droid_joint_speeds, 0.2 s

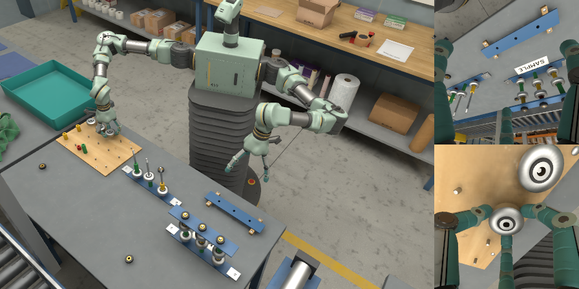R joints 93 97 -113 117 -125 86 20, 285 -513 26, 0 0 -100, -92 39 0, 44, tips 0 -30 146, 26 14 146, -26 15 146. L joints 91 43 -73 106 -126 117 91, 505 182 232, 12 -17 -98, 39 91 -11, 142, tips 0 82 147, 71 -41 147, -71 -41 147. Torso joints 351. Base. Camera 1323 220 1136, -70 -13 -70, -24 97 5

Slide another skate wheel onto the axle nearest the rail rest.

[0.12, -0.19, 0.34, 0.20, -0.04, 0.55, 0.12, 0.79, 0.000, 0.000, 0.000, 0.004, -0.001, 0.006, 0.000, 0.000, 0.000, 0.00, 0.00, 0.00, -0.01, 0.00, 0.00, -0.01, 0.00, 0.000, 0.000, 0.000, 0.000, 0.000, 0.000, 0.000, 0.000, 0.000, 0.000, 0.000, 0.000, 0.00]
